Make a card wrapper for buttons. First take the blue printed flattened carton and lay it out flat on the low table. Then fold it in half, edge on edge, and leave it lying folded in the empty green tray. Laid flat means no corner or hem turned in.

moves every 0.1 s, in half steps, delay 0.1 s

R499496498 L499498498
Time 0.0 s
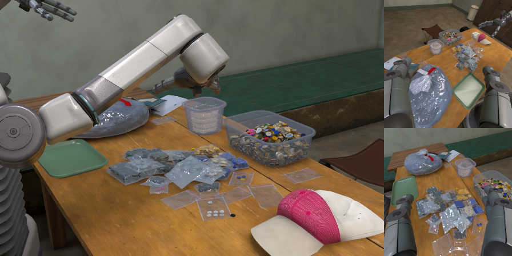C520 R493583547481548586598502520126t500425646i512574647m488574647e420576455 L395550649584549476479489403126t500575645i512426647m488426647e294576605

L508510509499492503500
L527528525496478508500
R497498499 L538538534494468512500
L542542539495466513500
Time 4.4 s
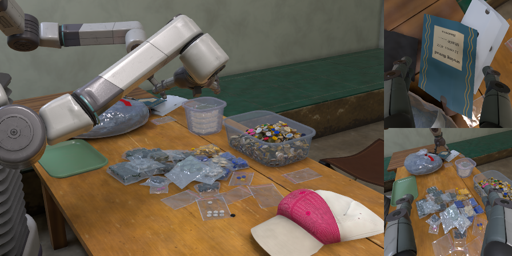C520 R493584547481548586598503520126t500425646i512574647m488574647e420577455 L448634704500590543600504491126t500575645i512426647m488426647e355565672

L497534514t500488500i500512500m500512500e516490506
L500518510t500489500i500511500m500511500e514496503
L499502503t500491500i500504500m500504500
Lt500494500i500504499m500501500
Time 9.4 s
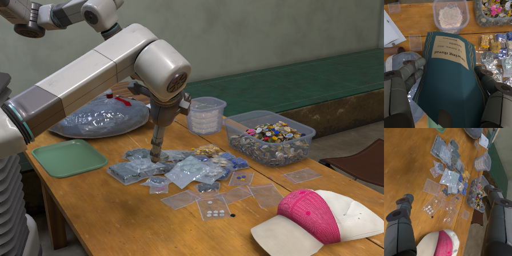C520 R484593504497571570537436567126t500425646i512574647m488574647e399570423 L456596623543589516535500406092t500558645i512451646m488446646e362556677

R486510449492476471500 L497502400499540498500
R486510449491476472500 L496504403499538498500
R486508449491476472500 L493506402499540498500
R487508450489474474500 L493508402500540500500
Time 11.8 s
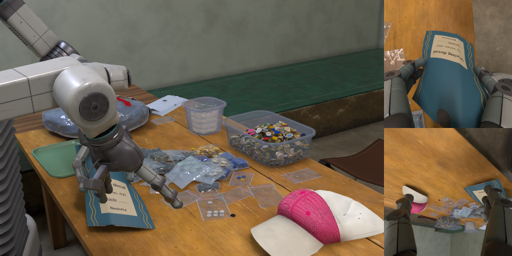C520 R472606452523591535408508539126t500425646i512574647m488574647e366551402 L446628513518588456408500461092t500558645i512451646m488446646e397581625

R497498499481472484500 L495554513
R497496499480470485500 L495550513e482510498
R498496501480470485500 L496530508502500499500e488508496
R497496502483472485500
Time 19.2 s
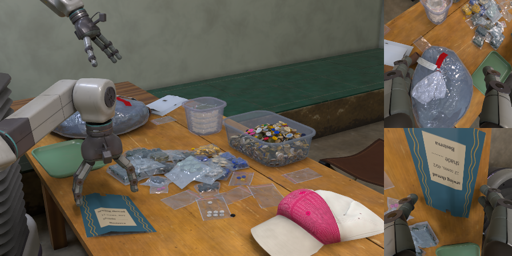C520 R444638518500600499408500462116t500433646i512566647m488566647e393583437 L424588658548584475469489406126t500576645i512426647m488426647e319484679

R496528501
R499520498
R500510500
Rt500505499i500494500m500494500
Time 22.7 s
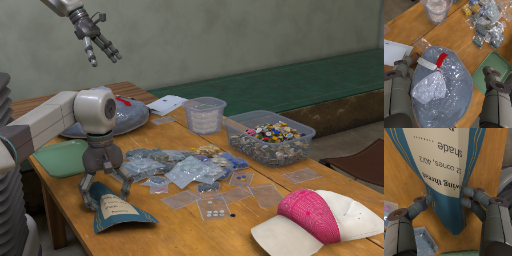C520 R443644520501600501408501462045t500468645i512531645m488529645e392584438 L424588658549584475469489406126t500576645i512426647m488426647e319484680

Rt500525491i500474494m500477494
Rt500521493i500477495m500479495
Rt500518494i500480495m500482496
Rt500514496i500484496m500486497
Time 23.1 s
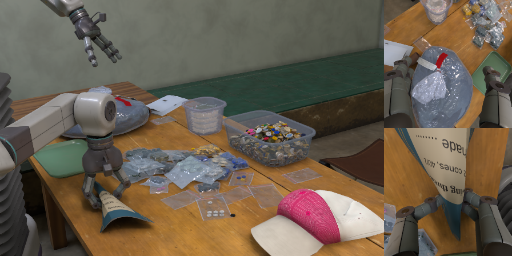C520 R443645520500600500408500462003t500489638i512510641m488508641e392584438 L424588658549584475469489406126t500576645i512426647m488426647e319484680

Rt500513496i500486496m500488497
Rt500513495i500486495m500487495
Rt500515494i500485494m500486494
Ri500484494m500485494
hold
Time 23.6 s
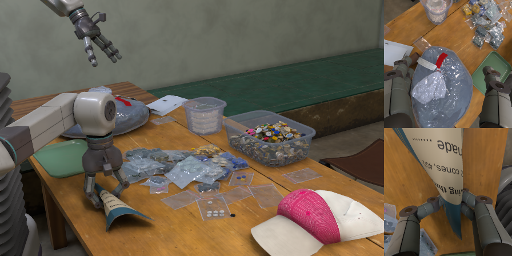C520 R443645520500600500408500462000t500491640i512507643m488506643e392584438 L424588658549584475469489406126t500576645i512426647m488426647e319484680

Rt500516492m500484493
Ri500483493m500484493
R498504497t500517492
hold
R499504498i500483492m500484492
Rt500518491m500483492
hold
R498502497
hold
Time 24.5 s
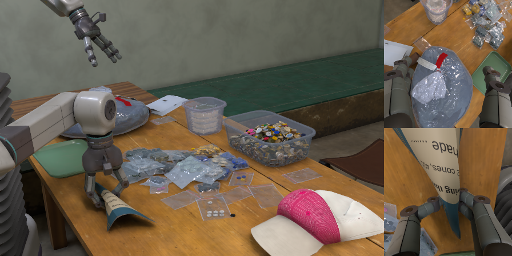C520 R443644520500600500408500462000t500490641i512506644m488505644e392584438 L424588658549584475469489406126t500576645i512426647m488426647e319484680

Rt500519491
R499500498i500482491
hold
Rt500519490m500482491
R496500498
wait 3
R499498498t500514494i500488495m500488495
R499494498t500486507i500516506m500517506
R499492498t500453508i500546506m500546507
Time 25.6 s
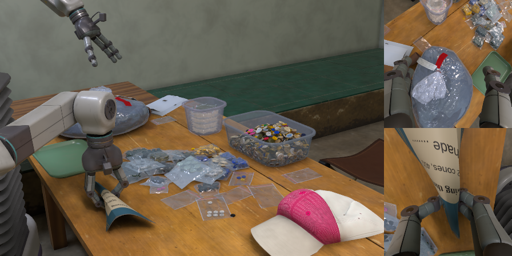C520 R443644520500600500408500462000t500490642i512506645m488505644e392584438 L424588658549584475469489406126t500576645i512426647m488426647e319484679

R498492497t500441503i500554503m500555504
R498494494t500448495i500550497m500551497
R502496492t500467491i500538491m500547488
R506492491t500489497i500516495m500522493
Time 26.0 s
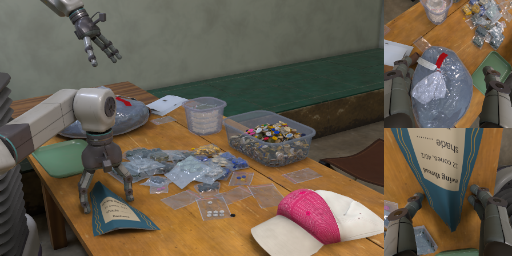C520 R443643519500600500408500462102t500436648i512556651m488555651e392584438 L424588658549584475469489406126t500576645i512426647m488426647e319484680

R508490487t500500501i500504498m500504498
R509492484t500504502i500497501m500494502
R507492485t500504501m500494502
R504494492t500503500
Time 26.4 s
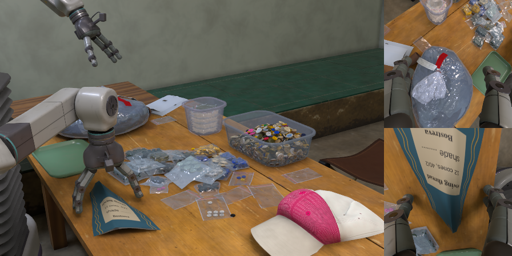C520 R445641517500600500408500462126t500426645i512572646m488574645e393583436 L424588658549584475469489406126t500576645i512426647m488426647e319484679

hold
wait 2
Rm500499500
R501498497t500503500i500497500m500496500
R514498481497498507500t500505500i500495500m500494500
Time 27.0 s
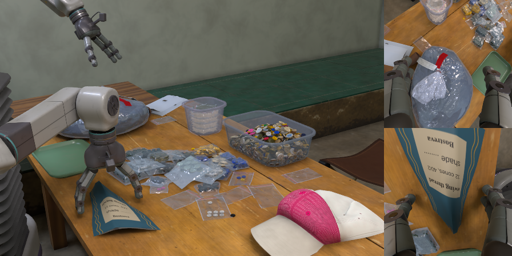C520 R445641516500600500408500462124t500429645i512570647m488570646e393582436 L424588658549584475469489406126t500576645i512426647m488426647e319484679

R527498462495496513500i500495500m500494500
R536498453493496515500t500504500i500495500m500495500
R532500456493496515500t500505500i500493500m500493500
R524506468495496511500t500509500i500489500m500489500
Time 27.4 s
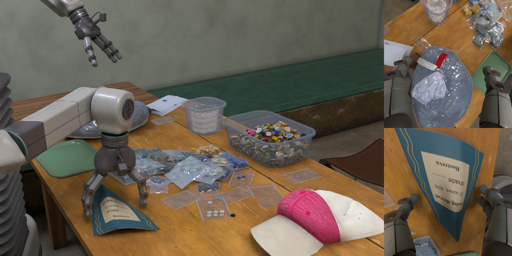C520 R451641509491600496409490460111t500435645i512563647m488563646e397580435 L424588658549584475469489406126t500576645i512426647m488426647e319484679

R510510483497498507500t500509500i500489500m500488500
R503506493t500508500i500488500m500488500
Rt500508500i500488500m500488500
Rt500508500i500488500m500487500
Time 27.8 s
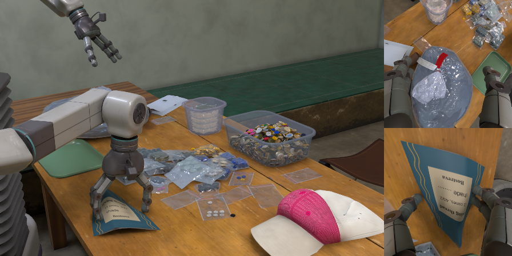C520 R454642506488599494410486458090t500443645i512550647m488549646e399579435 L424588658549584475469489406126t500576645i512426647m488426647e319484679

R496504498t500509500i500488500m500488500
Rt500510500i500488500m500488500
Rt500511501i500488500m500488500
R494502499t500513501i500488500m500488500
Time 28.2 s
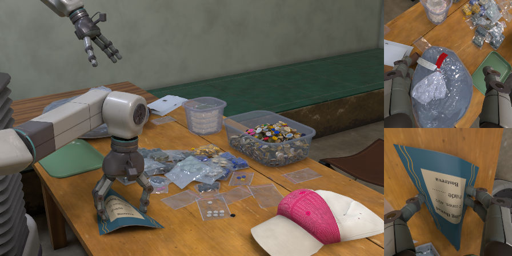C520 R454642505488599494410486458071t500449645i512538647m488537647e399579435 L424588658549584475469489406126t500576645i512426647m488426647e319484680

Rt500501501i500488500m500488500
Ri500487500m500488500
Rt500499500i500487500m500487500
Rt500507500i500495499m500496499
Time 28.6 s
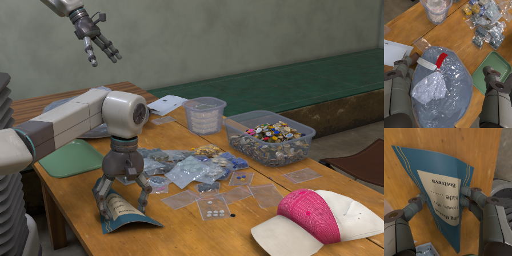C520 R453642505487599494410486459061t500450646i512529648m488528647e399579435 L424588658549584475469489406126t500576645i512426647m488426647e319484680

Rt500523498i500487496m500487496
Rt500536494i500478492m500479492
Rt500537492i500476491m500476491
Rt500531490i500477492m500477492
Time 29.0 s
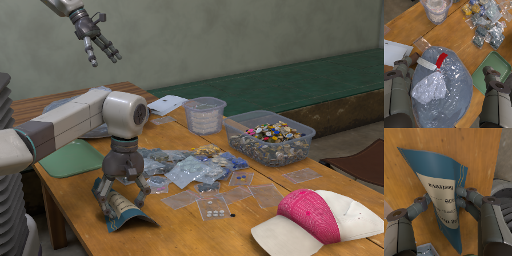C520 R453642505487599494410485459031t500468645i512516644m488517644e399579435 L424588658548584475469489406126t500576645i512426647m488426647e319484680

R497500499t500524491i500482495m500480494
Rt500517493i500485496m500484496
Rt500512496i500489498m500488498
R499496498t500510498i500492499m500491499
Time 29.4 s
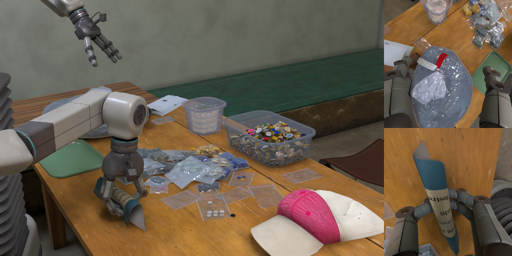C520 R453643505487599494410485459000t500484640i512502640m488501641e399579435 L424588658549584475469489406126t500576645i512426647m488426647e319484679

Rt500506499i500495500m500495500
R500496500t500503500i500498501m500498501
Rt500501500i500499501m500499501
Rt500500501i500500501m500499501
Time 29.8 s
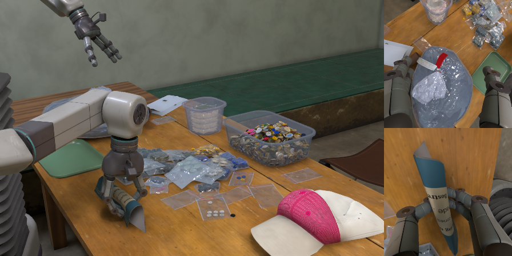C520 R453642505487599494410486459003t500482643i512502643m488502644e399579435 L424588658549584475469489406126t500576645i512426647m488426647e319484679

R499498498t500500501i500500501m500500501
Rt500499500i500501501
R499498498m500499501
Rt500501500i500500501
Rt500501500i500500501m500499500
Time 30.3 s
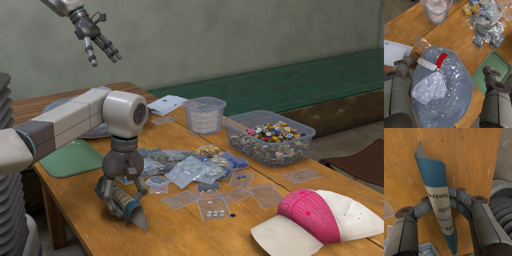C520 R453642505487599494410485459011t500476645i512504645m488505646e399579435 L424588658549584475469489406126t500576645i512426647m488426647e319484679

hold
R499498498t500496501i500507502m500506502
Rt500481502i500530504m500529504
Rt500468500i500543502m500548501
Rt500469498i500545498m500542499
Rt500473496i500539493m500534494
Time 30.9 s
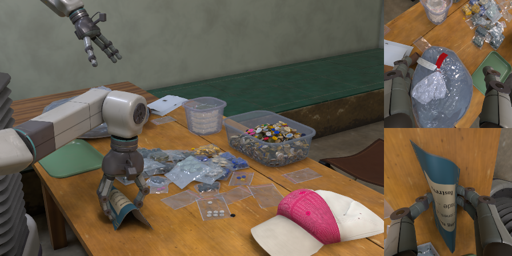C520 R453642505487599494410486459053t500459647i512529651m488530651e399579435 L424588658549584475469489406126t500576645i512426647m488426647e319484679

R499498498t500481496i500520496m500517496
Rt500490498i500507498m500508498
Rt500501501
Rt500506502
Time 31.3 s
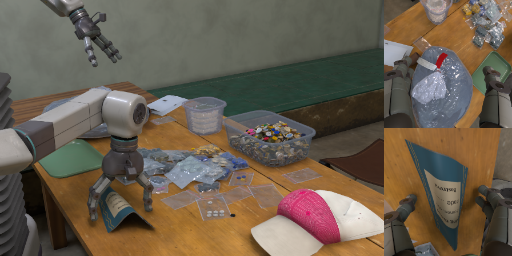C520 R453642505487599494410485459113t500431643i512563646m488561646e399579435 L424588658549584475469489406126t500576645i512426647m488426647e319484679

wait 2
Rt500503501
hold
R497498499
R497496499501500497500t500502500
R498492501503500493500t500502500e490504500
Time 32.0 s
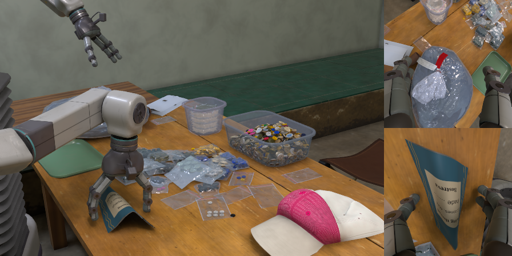C520 R453642505487599494410486459107t500437646i512562646m488561647e399579435 L424588658549584475469489406126t500576645i512426647m488426647e319484679

R498488501506500488500t500501500
R497486502509500484500t500499500
R495488503509500482500
R498488504509500482500
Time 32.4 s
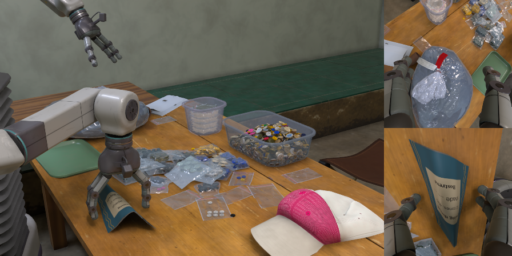C520 R453640506495600498409494458105t500439646i512562646m488561647e396579432 L424588658549584475469489406126t500576645i512426647m488426647e319484679

R497490502507500485500
hold
hold
hold
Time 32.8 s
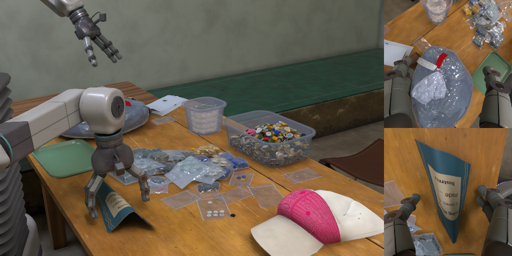C520 R453638507505600502409505458106t500438646i512562646m488561647e392578429 L424588658549584475469489406126t500576645i512426647m488426647e319484679

Rt500503500i500495501m500496500
R497496499498500501500t500504500i500493501m500495500
R496496501499500503500t500504500m500495500
R494496502t500503500i500495500m500495500
Ri500496500m500495500
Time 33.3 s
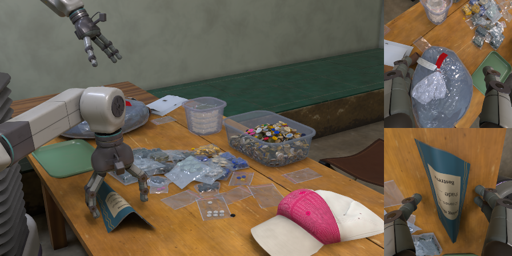C520 R452638507504600502409504458098t500441646i512556647m488557647e393578429 L424588658549584475469489406126t500576645i512426647m488426647e319484680

R496496498498500501500t500502500i500496500m500495500
Rt500503500i500496500m500495500
Rt500503500i500496500m500495500
Rt500504500i500496500m500495500
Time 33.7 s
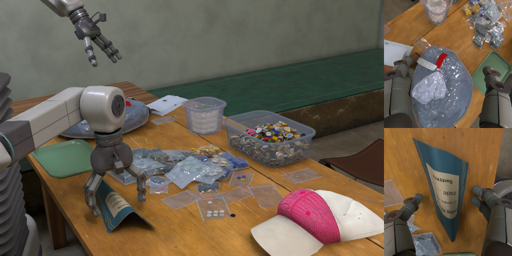C520 R452638507503600501409503458090t500444646i512552647m488552646e393578429 L424588658549584475469489406126t500576645i512426647m488426647e319484680

R500498500t500504500i500495500m500495500
Rt500504500i500495500m500495500
Rt500504500i500495500m500495500
Rt500504500i500495500m500495500
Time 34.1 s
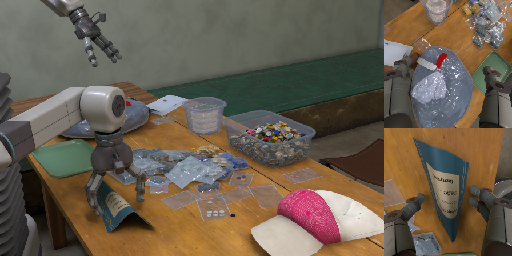C520 R452638507503600501409503458081t500448646i512547647m488546646e393578429 L424588658549584475469489406126t500576645i512426647m488426647e319484680

Rt500504500i500495500m500495500
Rt500504500i500495500m500495500
Rt500504500i500495500m500495500
Rt500504500i500495500m500495500
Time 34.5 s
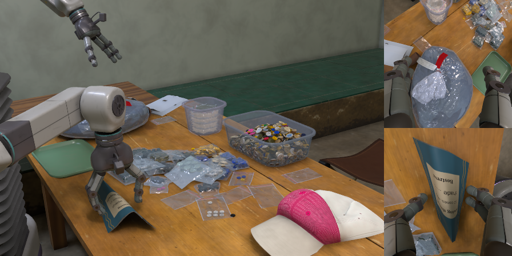C520 R452638507503600501409503458071t500453646i512541647m488540646e393578429 L424588658549584475469489406126t500576645i512426647m488426647e319484680

Rt500504500i500495500m500495500
Rt500504500i500495500m500495500
Rt500505500i500495500m500495500
Rt500505500i500495500m500495500
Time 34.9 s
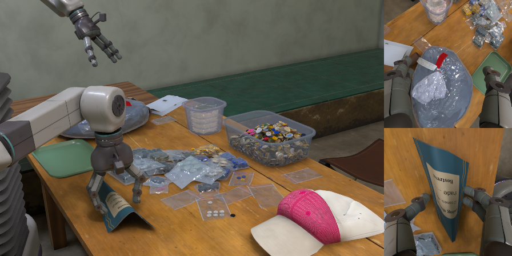C520 R452638507503600501409503458060t500458646i512536647m488535646e393578429 L424588658549584475469489406126t500576645i512426647m488426647e319484680

Rt500505500i500495500m500495500
Rt500505500i500495500m500495500
Rt500505500i500495500m500495500
Rt500505500i500494500m500495500
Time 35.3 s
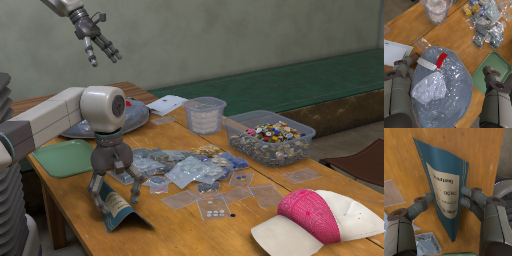C520 R452638507503600501409503458049t500463646i512530647m488529647e393578429 L424588658549584475469489406126t500576645i512426647m488426647e319484680

Rt500505500i500494500m500495500
R497496499t500505500i500494500m500495500
R496496498t500506500i500494500m500495500
R496496498t500506500i500494500m500495500
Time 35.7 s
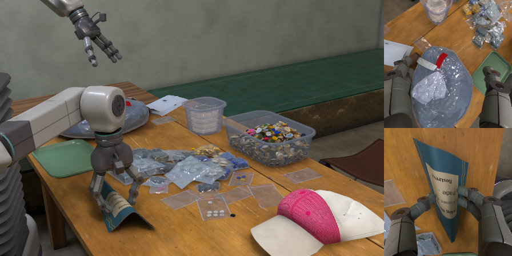C520 R452638507503600501409503458037t500469646i512524647m488524647e393578429 L424588658549584475469489406126t500576645i512426647m488426647e319484680

R496496498t500506500i500494500m500495500
R496494498t500506500i500494500m500495500
R496494498t500507499i500493499m500494500
R496494498t500507499i500493499m500494499
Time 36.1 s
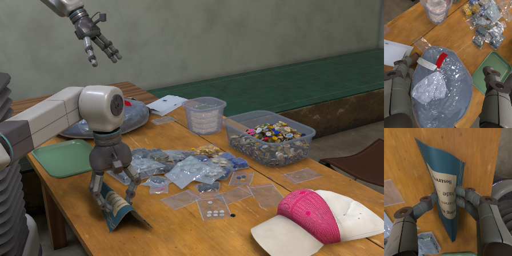C520 R451637507503600501409503458029t500473646i512519648m488520647e392578429 L424588658549584475469489406126t500576645i512426647m488426647e319484680

Rt500502499i500492499m500493499
R498496497m500493499
R496496498i500492499
R496494498i500492499m500493499
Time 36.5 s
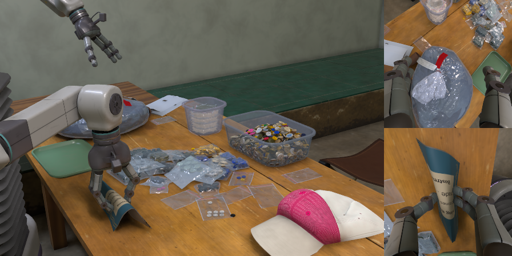C520 R451637507503600501409503458025t500473646i512515648m488516647e392577428 L424588658549584475469489406126t500576645i512426647m488426647e319484680

R496494498t500503499i500492499m500493499
Rt500503499i500492498m500493499
R496496498t500503499i500491498m500493499
R496494498t500503499i500491498m500493499
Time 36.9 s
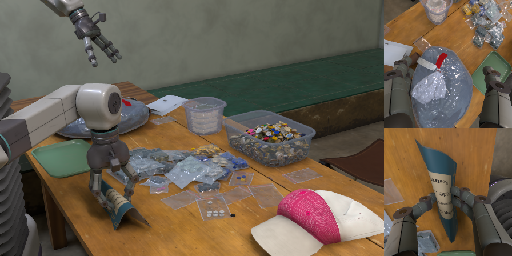C520 R450636506503600501409503458024t500471646i512511648m488512648e392577428 L424588658549584475469489406126t500576645i512426647m488426647e319484680

R496494498t500503499m500492499
R498496497t500503499i500496499m500492499
Rt500503499m500492499
Rt500503499i500496498m500496498
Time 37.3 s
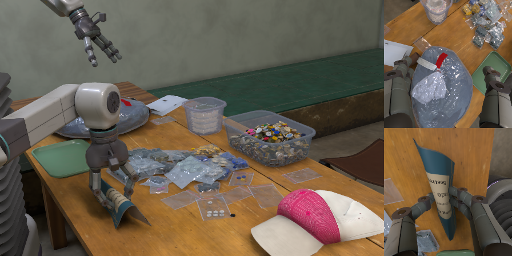C520 R450636506503600501409503458022t500468646i512508648m488509648e392577427 L424588658549584475469489406126t500576645i512426647m488426647e319484680

Rt500513496i500489495m500489494
Rt500524492i500482491m500483490
Rt500530489i500478488m500478488
R498498501t500525491i500482490m500481490
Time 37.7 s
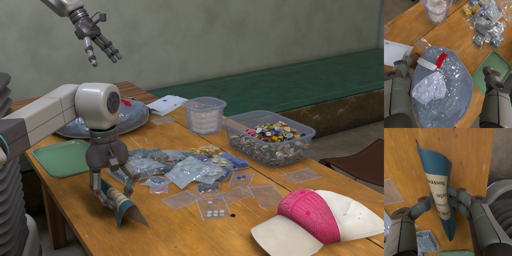C520 R450636506503600501409503458014t500473645i512503646m488504646e392577427 L424588658549584475469489406126t500576645i512426647m488426647e319484680

Ri500484492m500483492
Rt500518493
Ri500484492m500484492
Rt500519493
Ri500484491
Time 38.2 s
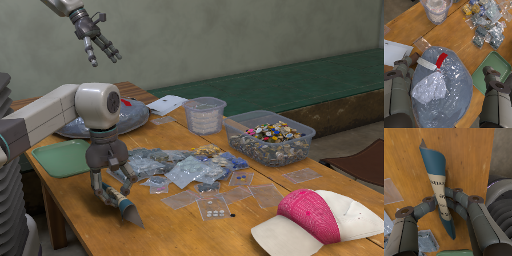C520 R450636506503600501409503458001t500481643i512498645m488499645e392577428 L424588658549584475469489406126t500576645i512426647m488426647e319484680

Rm500484491
Rt500520492
Ri500483491
hold
Rm500483491
hold
R499498498502500499500
R496500498508500487500t500521491
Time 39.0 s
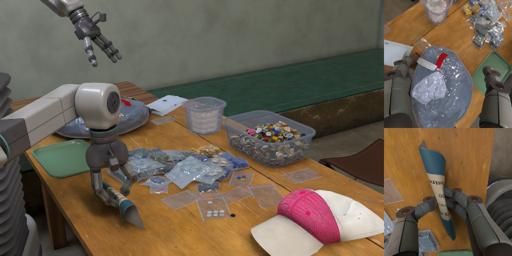C520 R450636506503600501409503458000t500480644i512498645m488498645e392577428 L424588658549584475469489406126t500576645i512426647m488426647e319484680

R492502496513498474500
R488504494516496467500
R489506495517496464500
R493506497518496463500
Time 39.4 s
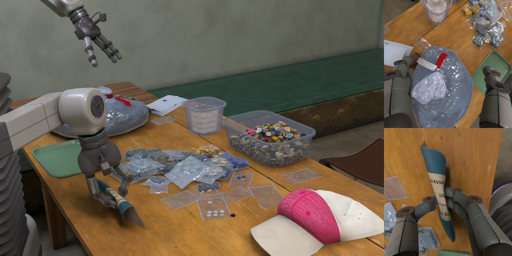C520 R449637506518598509412520458000t500480644i512498645m488498645e385573421 L424588658549584475469489406126t500576645i512426647m488426647e319484679

R492508496519496465500
R494508495518496466500m500483490e445482477
R495510496518498466500e443488484
R496512498519500465500t500521491
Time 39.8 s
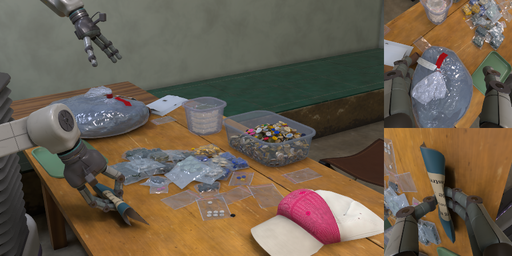C520 R448638506542588521422547460000t500480644i512498645m488498645e374568414 L424588658549584475469489406126t500576645i512426647m488426647e319484680

R499510498519500465500
R496512498518500466500
R497512499518500466500
R497510499516500470500t500517494i500491494m500491494
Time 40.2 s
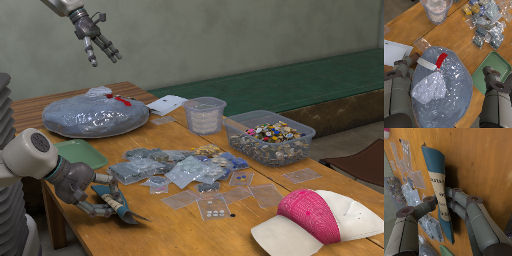C520 R448641506562572532436570467000t500481644i512498645m488497645e361567413 L424588658549584475469489406126t500576645i512426647m488426647e319484680

R500504500511500478500t500508498i500506499m500507499
R503496501t500501501i500518501m500518501
R506488501502500499500t500500502i500518501m500518501
R507482500498500504500t500500502i500515500m500515500
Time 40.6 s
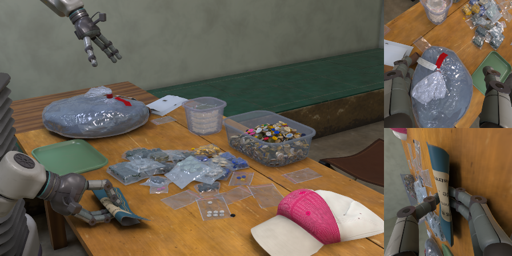C520 R448642506572558537448581473008t500481644i512507646m488507646e347571420 L424588658549584475469489406126t500576645i512426647m488426647e319484680

R504484499495500506500t500501501i500511500m500510500
R500488500493500515500t500495500i500510499m500513499
R499492498489500522500t500493500i500505500m500509500
R496498498484500530500t500493500i500501500m500503500
